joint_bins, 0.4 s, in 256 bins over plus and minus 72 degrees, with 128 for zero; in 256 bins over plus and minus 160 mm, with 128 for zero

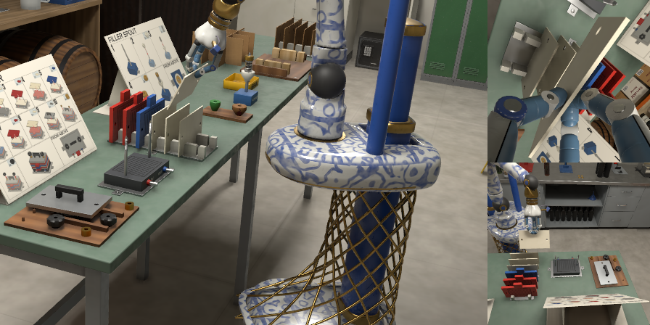R joints -86 -5 -65 111 -26 59 63, 467 53 1119, 32 -21 -92, 80 -47 38, 0, tips 0 -10 147, 5 4 146, -6 4 146. Torso joints 528. Base. Camera 775 1931 1635, -23 -90 -38, -97 21 8

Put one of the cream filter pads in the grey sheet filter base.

125 146 136 134 103 110 164 10 128 128 128 128 128 128 128 128 128 128 128 128 128
